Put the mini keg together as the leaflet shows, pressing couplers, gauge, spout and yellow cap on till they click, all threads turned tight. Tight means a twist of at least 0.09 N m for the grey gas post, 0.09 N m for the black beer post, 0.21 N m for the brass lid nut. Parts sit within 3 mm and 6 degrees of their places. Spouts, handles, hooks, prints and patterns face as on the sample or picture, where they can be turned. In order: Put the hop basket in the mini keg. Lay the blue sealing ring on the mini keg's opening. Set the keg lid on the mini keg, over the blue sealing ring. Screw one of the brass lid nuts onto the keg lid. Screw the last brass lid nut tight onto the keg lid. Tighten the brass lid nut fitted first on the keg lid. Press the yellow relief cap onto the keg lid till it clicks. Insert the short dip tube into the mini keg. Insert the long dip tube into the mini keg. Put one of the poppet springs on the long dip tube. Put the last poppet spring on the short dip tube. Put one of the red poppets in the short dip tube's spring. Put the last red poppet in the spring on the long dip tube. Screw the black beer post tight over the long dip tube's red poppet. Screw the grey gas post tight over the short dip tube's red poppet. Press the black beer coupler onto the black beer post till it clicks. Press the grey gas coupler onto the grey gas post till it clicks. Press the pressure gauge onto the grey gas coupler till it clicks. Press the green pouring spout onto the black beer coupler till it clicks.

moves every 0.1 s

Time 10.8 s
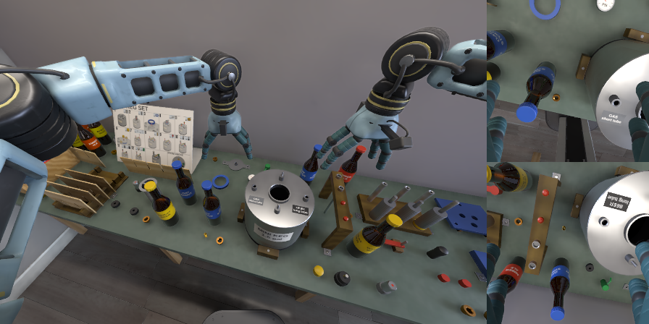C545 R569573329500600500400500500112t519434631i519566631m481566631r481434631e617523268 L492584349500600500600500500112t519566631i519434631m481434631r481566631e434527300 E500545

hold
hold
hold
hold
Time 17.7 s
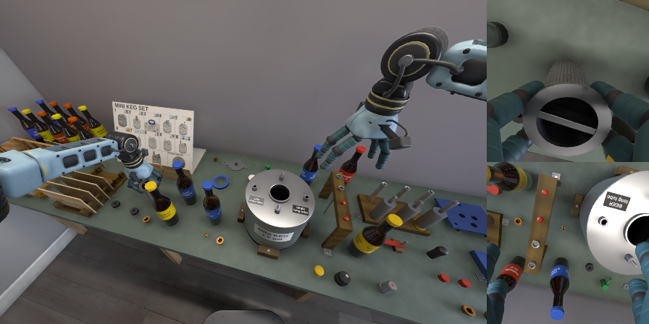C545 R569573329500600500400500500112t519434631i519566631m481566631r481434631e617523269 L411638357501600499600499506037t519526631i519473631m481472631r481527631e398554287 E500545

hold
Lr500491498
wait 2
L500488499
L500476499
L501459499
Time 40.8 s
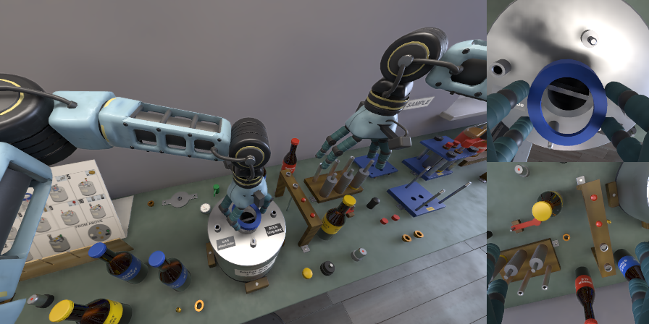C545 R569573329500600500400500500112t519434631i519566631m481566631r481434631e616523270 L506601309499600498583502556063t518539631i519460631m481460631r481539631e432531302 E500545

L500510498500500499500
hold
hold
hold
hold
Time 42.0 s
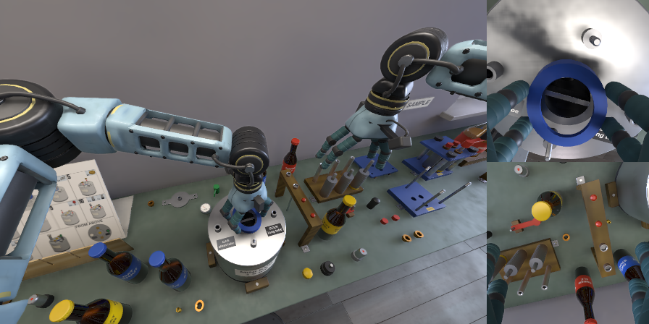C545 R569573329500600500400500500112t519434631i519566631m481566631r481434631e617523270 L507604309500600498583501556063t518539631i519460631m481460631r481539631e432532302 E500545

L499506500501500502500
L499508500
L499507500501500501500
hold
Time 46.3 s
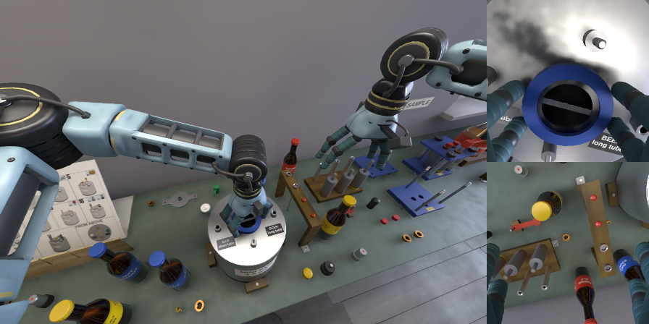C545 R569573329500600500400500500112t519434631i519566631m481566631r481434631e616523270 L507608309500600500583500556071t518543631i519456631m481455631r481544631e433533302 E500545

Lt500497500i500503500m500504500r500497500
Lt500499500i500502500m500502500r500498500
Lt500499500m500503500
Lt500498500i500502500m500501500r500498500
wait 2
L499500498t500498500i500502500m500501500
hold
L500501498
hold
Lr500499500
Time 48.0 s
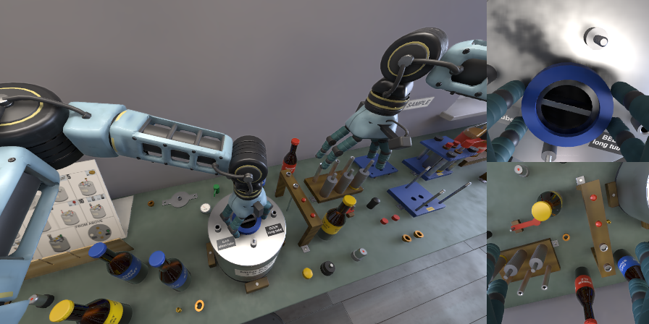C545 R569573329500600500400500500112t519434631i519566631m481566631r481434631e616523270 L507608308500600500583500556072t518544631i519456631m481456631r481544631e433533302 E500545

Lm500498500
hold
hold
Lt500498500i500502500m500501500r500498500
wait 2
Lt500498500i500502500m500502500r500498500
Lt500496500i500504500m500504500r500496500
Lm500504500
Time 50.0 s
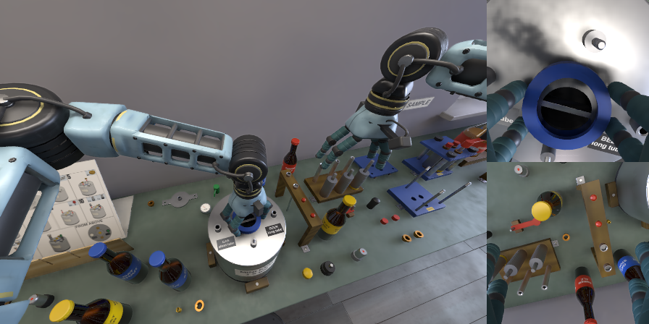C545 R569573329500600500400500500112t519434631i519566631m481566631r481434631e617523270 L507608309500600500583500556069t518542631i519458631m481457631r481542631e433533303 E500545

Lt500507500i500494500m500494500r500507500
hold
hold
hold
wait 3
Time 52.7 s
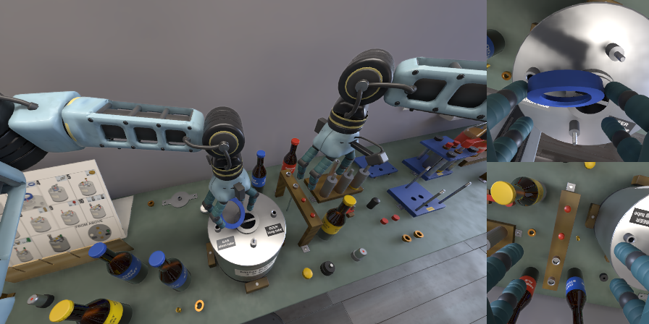C545 R550579323501600500416500446076t519455631i519547631m481547631r481453631e610522277 L495596309502600493582502557063t518539631i519460631m481460631r481540631e420531298 E500545

R444519480500453501500t500503500i500496500m500496500r500504500e471496526 L444492495503500501500
R444519480500453501500t500504500i500495500m500495500r500505500e468497527 L443493495503500501500i500502500r500499500
R444519480500453501500t500499500i500502500m500502500r500498500 L443493494503500502500
R443519480500453501500 L445492494503500502500m500501500
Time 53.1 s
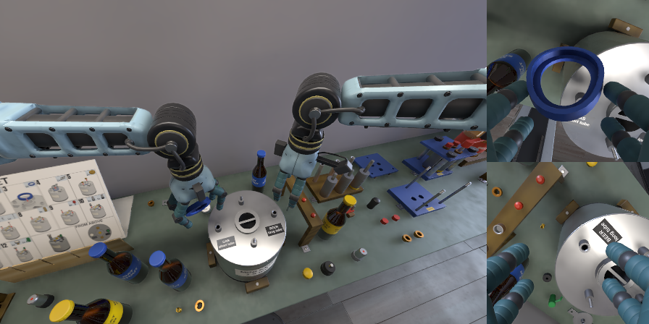C545 R531586317501600500457500410065t519459631i519540632m481540632r481460632e600520286 L476593307502600497582500557061t518538631i519460631m481460631r481539631e403531287 E500545

R444519480500453501500 L448493495503500502500
R445520481500454502500 L456494496
R449521482500457502500 L465496496
R463523487500468502500 L479498497501500501500i500502500
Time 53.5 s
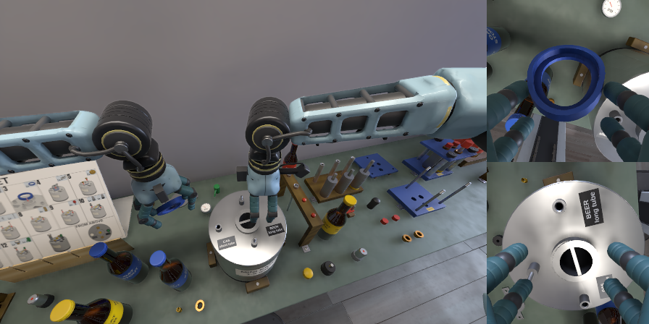C545 R513593311501600500509500400067t519458631i519542632m481542632r481458632e586522296 L461591306501600500582499557061t518538631i519461631m481460631r481539631e391535275 E500545

R479524492501481501500
R492517496
R499509498
hold
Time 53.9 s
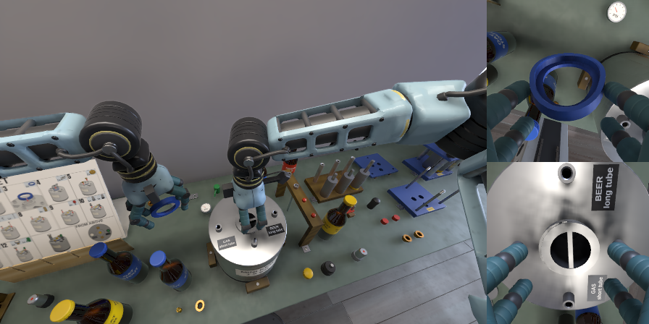C545 R507599309501600500526500403067t519458631i519542632m481542632r481458632e580525299 L458591306501600500582499557061t518538631i519461631m481460631r481539631e389536273 E500545

L501499499500500501500
hold
hold
hold
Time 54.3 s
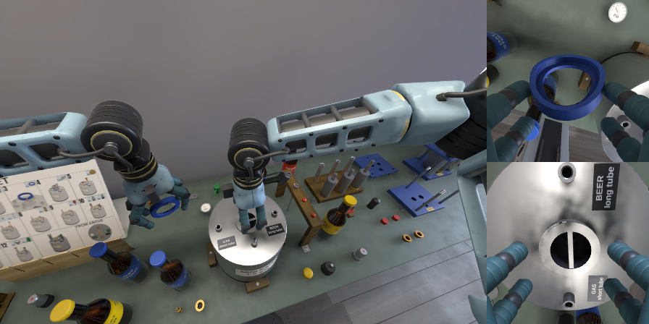C545 R507599309500600501526500403067t519458631i519542632m481542632r481458632e580525299 L458591306500600500582500557061t518538631i519461631m481460631r481539631e390536273 E500545

hold
hold
R503500499 L502499499
hold
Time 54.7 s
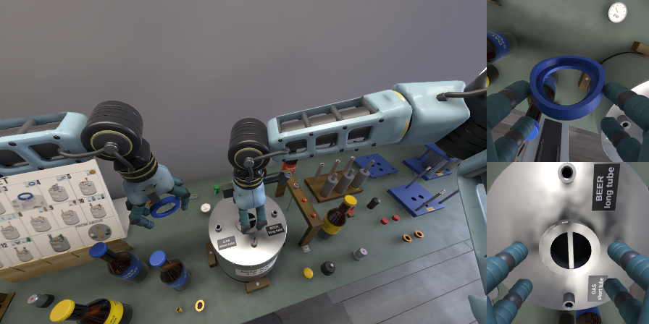C545 R507599309500600501526500403067t519458631i519542632m481542632r481458632e581525299 L458591306500600500582500557061t518538631i519461631m481460631r481539631e390535273 E500545

hold
hold
hold
hold
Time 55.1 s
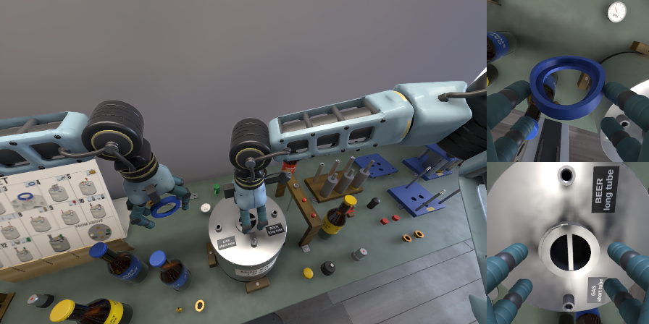C545 R507600309500600501526500403067t519458631i519542632m481542632r481458632e581525299 L459591306500600500582500557061t518538631i519461631m481460631r481539631e390535274 E500545

L499507500499500499500
L496514502497500498500
L493523503495500496500
L490529504494500496500
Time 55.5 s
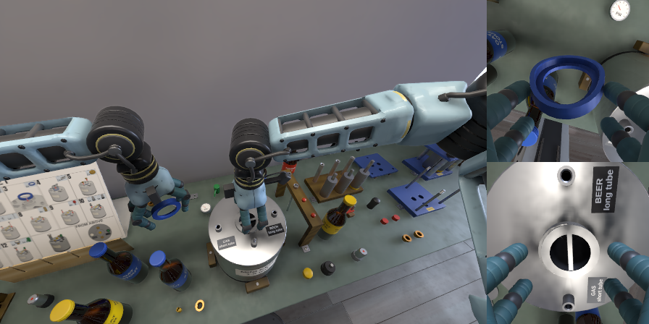C545 R507600309500600501526501403067t519458631i519542632m481542632r481458632e581525299 L457595307502600497582500557061t518538631i519461631m481460631r481539631e389538273 E500545

L489533505494500495500
L489535506494500495500e497513498
L491536505494500496500
L491537505495500496500
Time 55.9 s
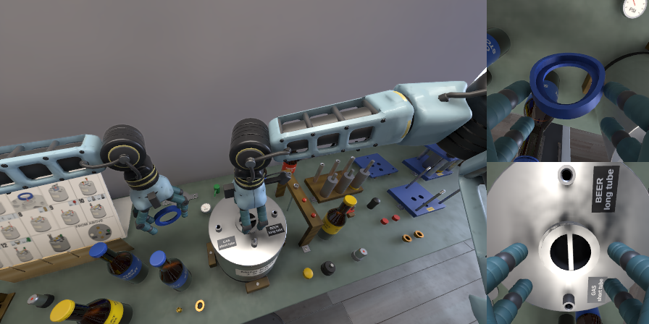C545 R508599309500600501526501403067t519458631i519542632m481542632r481458632e581525299 L454607309508599489582500557061t518538631i519461631m481460631r481539631e387543272 E500545

L493537503496500497500
L494537503497500497500
L496538502497500498500
L497538501
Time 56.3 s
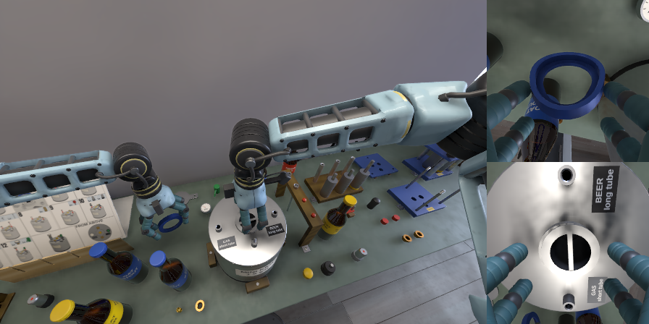C545 R508599309500600501526501403067t519458631i519542632m481542632r481458632e581525299 L452620310511598484582500557061t518538631i519461631m481460631r481539631e387547273 E500545

L498538500
L499538500
L501535499
L501532499e505508509
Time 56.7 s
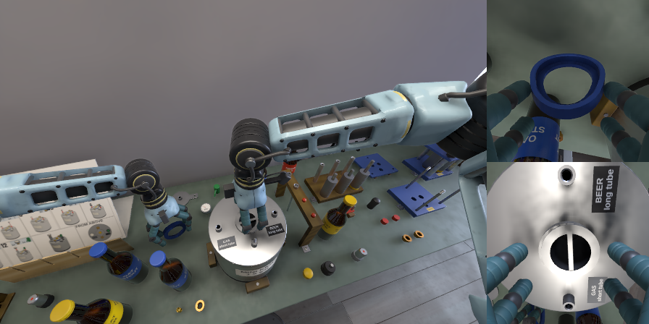C545 R508599309500600501526501403067t519458631i519542632m481542632r481458632e581525299 L451633311512598483582500557061t518538631i519461631m481460631r481539631e388552276 E500545

L501526499e506505509
L501521499
L500512499
hold
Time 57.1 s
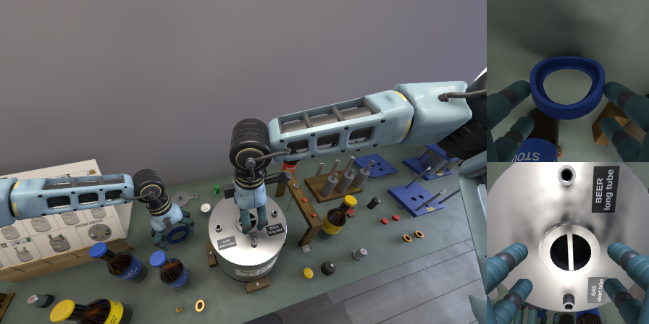C545 R507600309500600501526500403067t519458631i519542632m481542632r481458632e581525299 L451641310512598483582500557061t518538631i519461631m481460631r481539631e390553278 E500545

L500501499
hold
hold
L501503499
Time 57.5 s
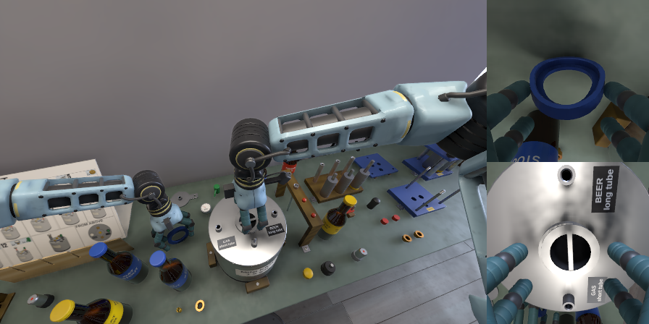C545 R507600309500600501526500403067t519458631i519542632m481542632r481458632e581525299 L451642310512598483582500557061t518538631i519461631m481460631r481539631e390554278 E500545

L501507499
L501510499
L500509501
L498506504
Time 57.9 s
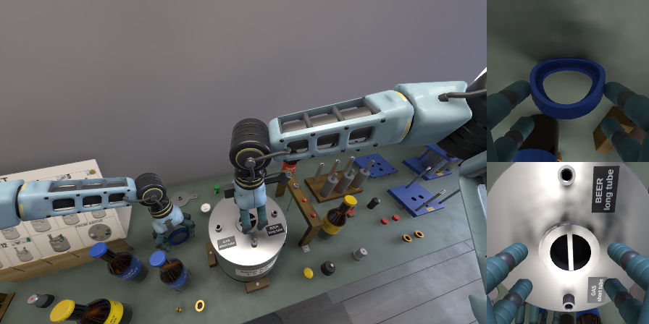C545 R507600309500600501526500403067t519458631i519542632m481542632r481458632e581525299 L451644310512598483582500557061t518538631i519461631m481460631r481539631e391555279 E500545

L495502507
L493501509
L493500510
L493502511
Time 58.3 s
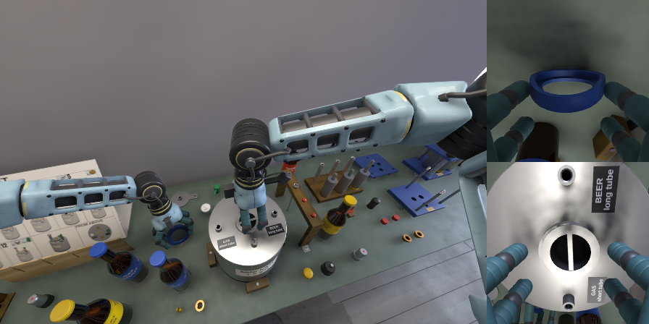C545 R507600309500600501526500403067t519458631i519542632m481542632r481458632e581525299 L449645314512598483582500557061t518538631i519461631m481460631r481539631e391555279 E500545

L493502510
L493504510
L493505510
L494506509
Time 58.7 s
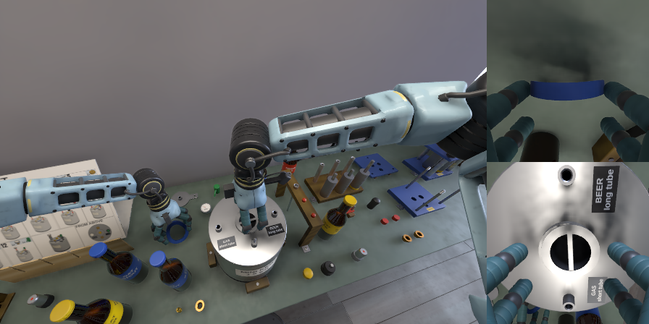C545 R507600309500600501526500403067t519458631i519542632m481542632r481458632e581525299 L446647317512598483582500557061t518538631i519461631m481460631r481539631e392556280 E500545

L495507508
L497505505
hold
hold
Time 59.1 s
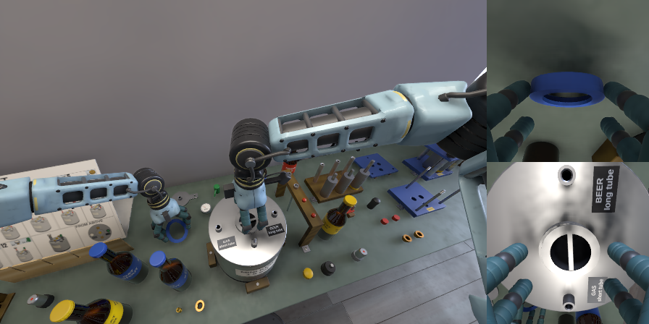C545 R508600309500600501526500403067t519458631i519542632m481542632r481458632e581525299 L445649320512598483582500557061t518538631i519461631m481460631r481539631e392557281 E500545

hold
R501505499 L499502502
R501510499 L498505504
R501515499499500500500 L497508505
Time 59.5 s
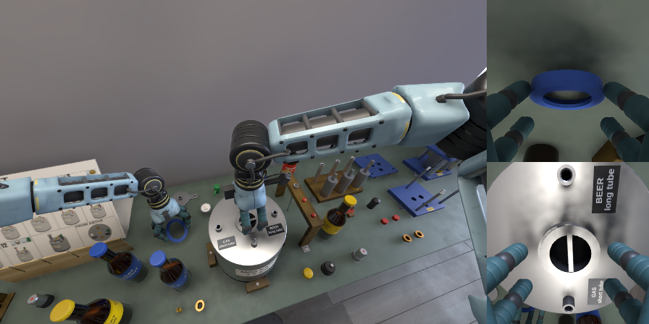C545 R508600309500600501526500403067t519458631i519542632m481542632r481458632e581526299 L444649320512598483582500557061t518538631i519461631m481460631r481539631e393557281 E500545

R501516499e497504503 L497510504
R501516499 L497510503
R501514499 L498510502
R501509499 L499510502
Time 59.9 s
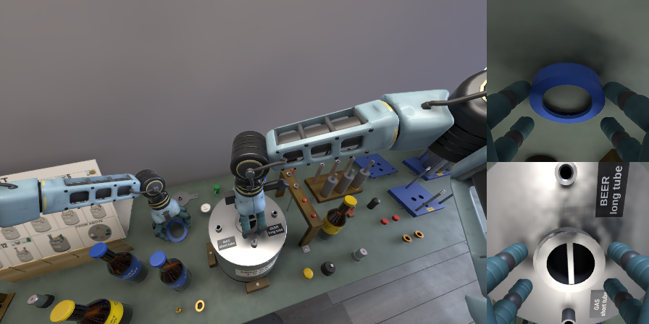C545 R508607309500600499526499403067t519458631i519542632m481542632r481458632e580528300 L443653322512598483582500557061t518538631i519461631m481460631r481539631e394559282 E500545

L500510501
R501501499 L500507501t500502500i500498500m500498500r500502500
Lt500508500i500492500m500492500r500508500
Lt500512500i500489500m500489500r500511500
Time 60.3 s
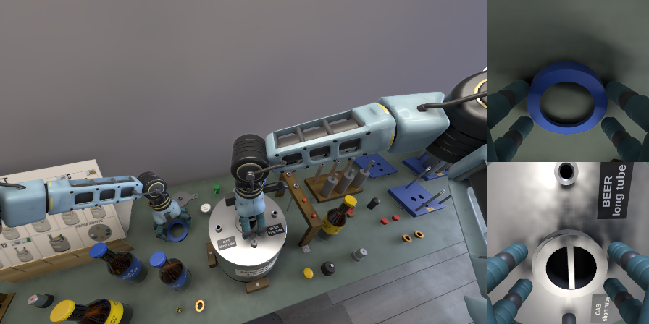C545 R508608309500600500526500403067t519458631i519542632m481542632r481458632e579528300 L443656323512598483582500557066t518541631i519458631m481458631r481541631e395560283 E500545

Lt500510500i500490500r500510500
Li500494500
hold
hold
L500499499501500501500m500499500
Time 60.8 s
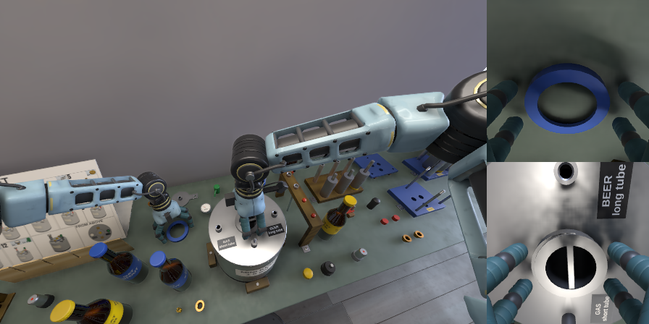C545 R508608309500600500526500403067t519458631i519542632m481542632r481458632e579528300 L443656323512598483582500557085t518550631i519449631m481450631r481551631e395560283 E500545

L500495499509500507500
L500490500517500512500
L501490500516500511500
L502493500510500506500
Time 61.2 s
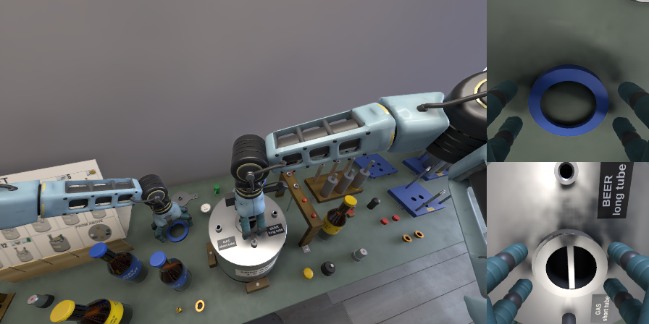C545 R508608309500600500526499403067t519458631i519542632m481542632r481458632e579528300 L442655323503600494582500557085t518550631i519449631m481449631r481551631e393557282 E500545

hold
L500499500
hold
hold
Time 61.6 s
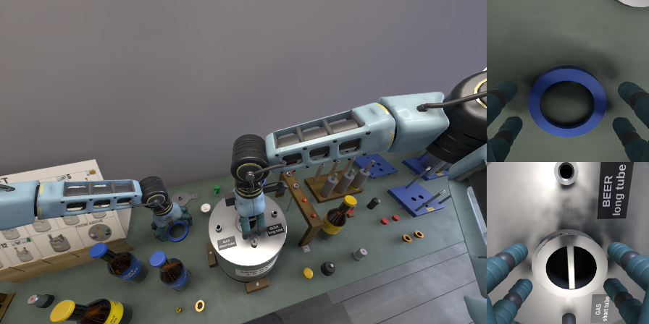C545 R508608309500600500526499403067t519458631i519542632m481542632r481458632e579528300 L442654323500600500582500557085t518550631i519449631m481449631r481551631e393557282 E500545

R501501499
R500503499t500505500i500496500m500496500r500504500
hold
R500502499t500505500
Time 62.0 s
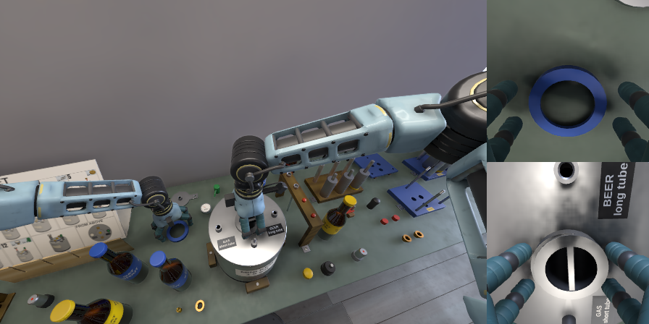C545 R507609309500600500526499403061t519462631i519539632m481539632r481461632e579529301 L442654323500600500582500557085t518550631i519449631m481449631r481551631e393557282 E500545

Rt500505500i500496500m500496500r500504500
Rt500505500i500496500m500496500r500504500
Rt500500499i500496500m500496500r500504500
Rt500499500i500495500m500495500r500505500
Ri500500499m500500499r500501500
Rt500505500i500496499m500496499r500505499
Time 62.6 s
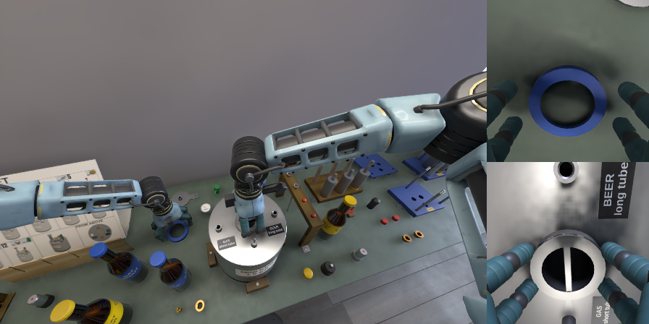C545 R507609309500600500526500403057t519464631i519536631m481536631r481464632e579529301 L442654323500600500582500557085t518550631i519449631m481449631r481551631e393557282 E500545

Rt500509499i500491498m500491498r500510498
Rt500507499i500491499m500491499
Rt500501500i500498500m500498500r500502500
Rt500496500i500502500m500502500r500497500
Rt500494500i500504500m500504500r500495500
Rt500493500i500506500m500506500r500494500
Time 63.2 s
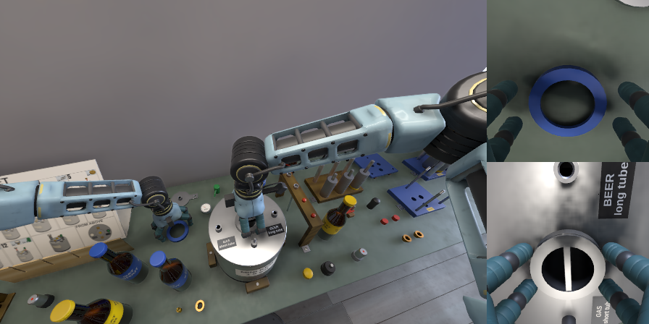C545 R507609309500600500526500403060t519461631i519538631m481537631r481463631e579529301 L442654323500600500582500557085t518550631i519449631m481449631r481551631e393557282 E500545

hold
Rt500498500r500496500
Rr500498500
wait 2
L502503497
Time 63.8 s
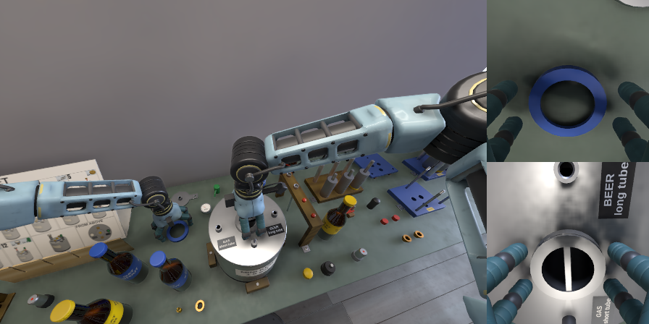C545 R507609309500600500526500403067t519458631i519542631m481541631r481458631e579529301 L442654323500600500582500557085t518550631i519449631m481449631r481551631e393557282 E500545

R501500499501500500500 L503506495
L503509495
L502510496500501500500
L501507498
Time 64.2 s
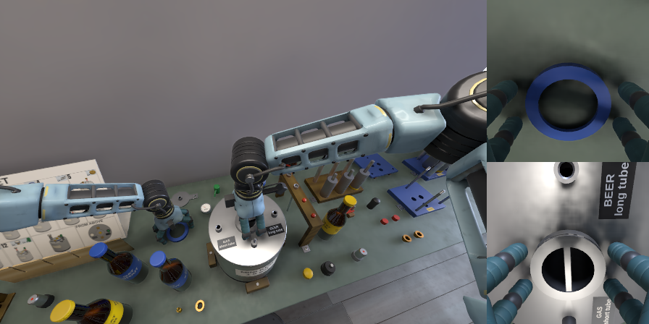C545 R507609309500600500526500403067t519458631i519542631m481541631r481458631e579528301 L443656322500600500582500557085t518550631i519449631m481449631r481551631e394558282 E500545

R501499499
hold
Lt500494500i500505500m500506500r500495500
Lt500498500i500502500m500502500r500499500
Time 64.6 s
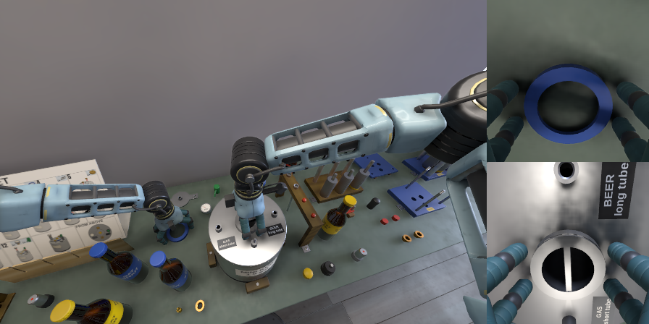C545 R507609309500600500526500403067t519458631i519542631m481541631r481458631e579528300 L443657322500600500583500556081t518548631i519451631m481451631r481549631e394559282 E500545

Lt500499500i500502500m500502500r500498500
Lt500495500i500505500m500505500r500496500
hold
Lt500495500r500496500
Lt500496500i500505500m500505500r500496500
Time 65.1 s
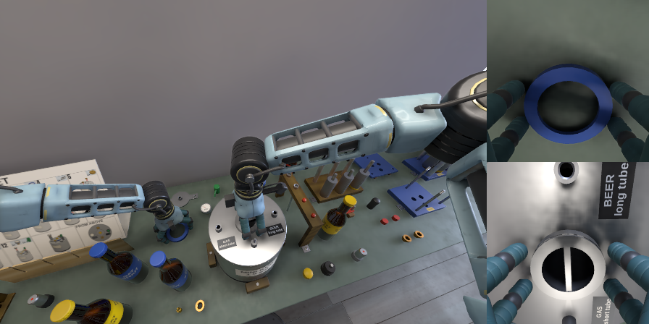C545 R507609309500600500526500403067t519458631i519542631m481541631r481458631e579528300 L443657322500600500583500556071t518543631i519456631m481456631r481545631e394559282 E500545

Lr500496500
Lt500499500i500501500m500501500r500500499
Lt500498500i500501500m500502500r500499500
Li500501500r500499500
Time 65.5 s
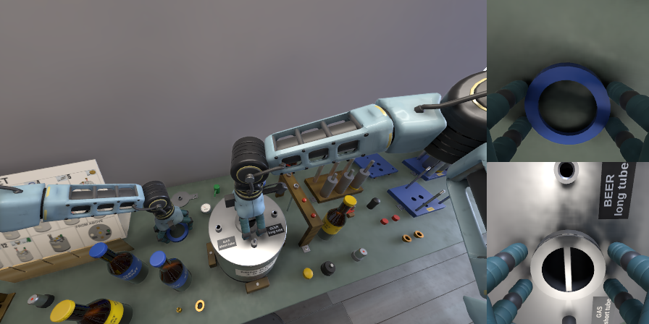C545 R507609309500600500526500403067t519458631i519542631m481541631r481458631e579528300 L443657322500600500583500556066t518540631i519458631m481459631r481543631e394559282 E500545

hold
Li500502500r500498500
Lt500499500
Lm500502500
Lt500498500
Lr500499500
R501494499 L501493499
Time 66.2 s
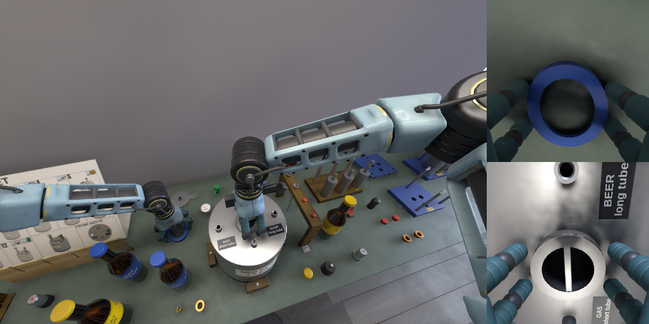C545 R507609309500600500526500403067t519458631i519542631m481541631r481458631e579528300 L443657322500600500583500556063t518538631i519460631m481460631r481541631e394559282 E500545

R501483499 L501482499i500502500e497489498
R504470500 L501466499
R510458501 L501452499
R521457505 L501441499r500499500
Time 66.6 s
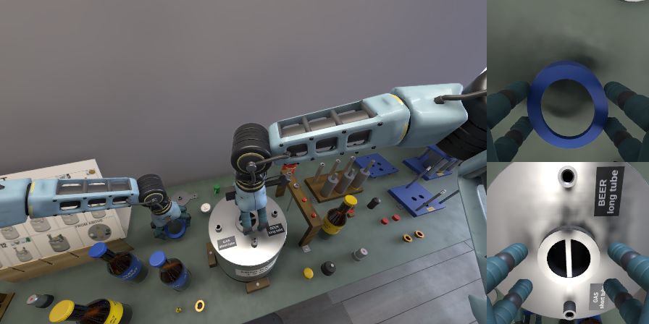C545 R508600309500600500526500403067t519458631i519542631m481541631r481458631e582525298 L443648322500600500583499556062t518538631i519460631m481461631r481541631e392554280 E500545

R536465510 L501435499
R547474514 L501433498
R553479516 L502432499
R555481517e542502476 L507434497e497479492
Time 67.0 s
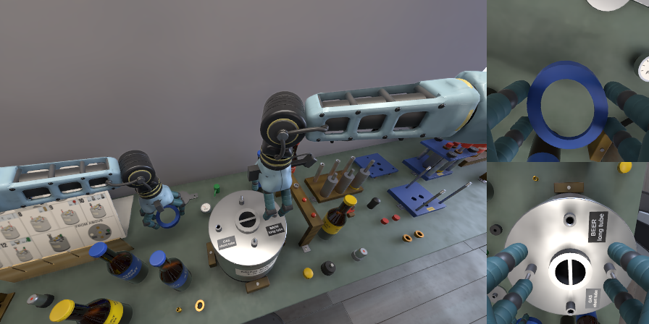C545 R520590313500600500526501403067t519458631i519542631m481541631r481458631e595524292 L443628322501600501583499556062t518538631i519460631m481461631r481540631e388547274 E500545

R555481517 L515435496499500501500
R555481516 L526441494
R555481516 L539449491499500502500
R555481517 L550459489498500502500
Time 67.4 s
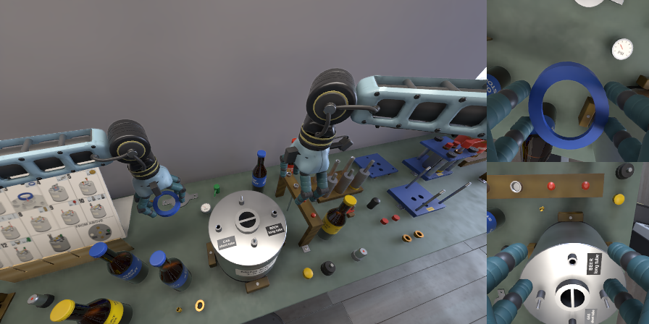C545 R540583320499600500526501403067t519458631i519542631m481541631r481458631e608526283 L450605321500600501582500557062t518538631i519460631m481461631r481540631e390540276 E500545

R555482517 L559470487498500502500e536475535
R555481517 L563478486e542476536
R554482516 L565482486498500501500
R548483514 L566484485498500501500
